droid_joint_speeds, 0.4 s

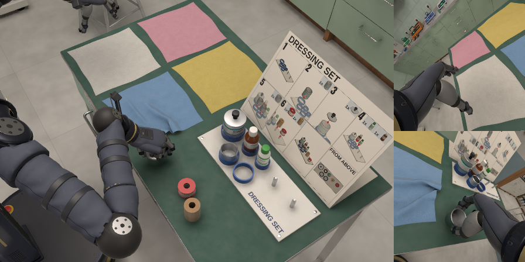R joints 53 73 -69 142 -144 94 -83, 401 -295 860, 0 0 -100, 86 -50 0, 45, tips 15 17 124, 24 76 125, 7 77 126, -10 40 60, -21 40 54. L joints 66 45 -53 123 51 -100 60, 512 173 977, 0 0 -100, -100 0 0, 96, tips 15 12 123, 21 -106 124, 4 -106 125, -13 -107 122, -28 -104 102. Torso joints 628. Base. Camera 99 -890 1895, 35 46 -82, 79 -61 0

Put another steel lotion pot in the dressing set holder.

[0.10, 0.01, 0.09, 0.03, 0.16, 0.09, -0.04, 0.69, 0.000, 0.000, 0.000, 0.000, 0.000, 0.000, 0.000, 0.000, 0.000, 0.000, 0.002, -0.003, -0.001, 0.003, -0.005, 0.00, 0.00, 0.00, 0.00, 0.00, 0.00, 0.00, 0.00, 0.000, 0.000, 0.000, 0.000, 0.000, 0.000, 0.000, 0.000, 0.000, 0.000, 0.000, 0.000, 0.000, 0.000, 0.000, 0.000, 0.000, 0.000, 0.000]
